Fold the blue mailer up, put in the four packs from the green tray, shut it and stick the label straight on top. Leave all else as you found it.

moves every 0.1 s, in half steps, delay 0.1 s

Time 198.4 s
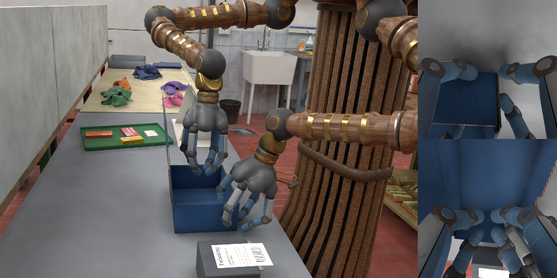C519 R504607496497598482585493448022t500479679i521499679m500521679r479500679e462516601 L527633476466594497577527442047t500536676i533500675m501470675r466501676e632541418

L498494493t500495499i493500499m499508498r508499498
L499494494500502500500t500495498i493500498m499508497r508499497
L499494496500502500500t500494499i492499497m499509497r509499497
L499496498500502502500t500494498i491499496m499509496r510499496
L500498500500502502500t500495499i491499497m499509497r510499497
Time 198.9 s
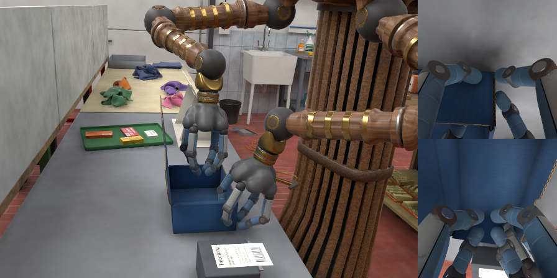C519 R504607496497598482585493448022t500479679i521499679m500521679r479500679e462516601 L526632474466594499576526441031t500529674i526501674m501478673r473501674e632538417

L501500502t500495498i490499496m499509496r510499496
L501502502t500495499i490499496m499509497r510499496
R500502492i499501500m500499500r501500500 L501504502t500495499i489499495m499510496r512499495
R501512471500504500500t500505497i492501496m500493496r508500496 L501504502t500495499i489498495m499510495r513499494
R501516453500506500500t500502500i498500500m500499500r502500500 L500504502t500495498i489498495m499511494r514499493
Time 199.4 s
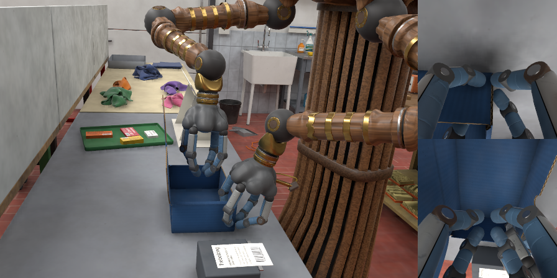C519 R503607494497598482585493448021t500480679i521500679m500521679r479500679e462516600 L526633474465594499575527440015t500520672i519502672m501486672r479502674e632538417

R501514445500506500500t500504501i496500501m500497501r504500501 L500504502i489497494m499511493r514498492
R501510445498504501500r502500502e521508449 L500504502t500497498i488497494m499511493r515498492
R503506447498504501500t500505500i496500500m500496500r505500500e520502451 L500504502m499512493r515498492
R509502449498506500500t500506500i494500500m500495500r506500500 Lt500497499i487497493m499512492r516498491
R519506449498506500500t500506500i494500500m500495500r506500500 L500504502t500497499m499513492r516497491
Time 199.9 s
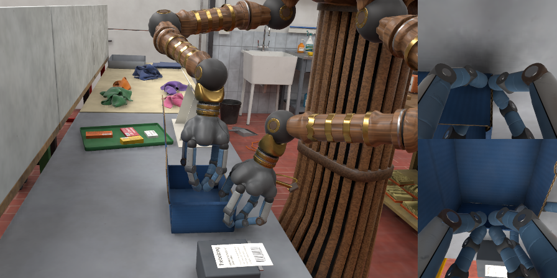C519 R504611479496598482582493443011t500486679i515500679m500516679r486500679e467519587 L526634474465594499575527440009t500516671i516503671m501488671r481503673e632538417

R522506462498506501500t500505500i494500500m500495500r506500500 Li486496491m499514491r517497490
R513502482t500506499i493500499m500494500r507500499 Lt500497498i485496491m499515491r518496489
Rm500493499 Lt500496498m499516490r518496489
Ri494500497m500493498r506499497 Lt500496497i484496490m499516489r519496488
Rt500508496i490499495m500492495r511499495 Lt500495497i483496489m500517488r520496487
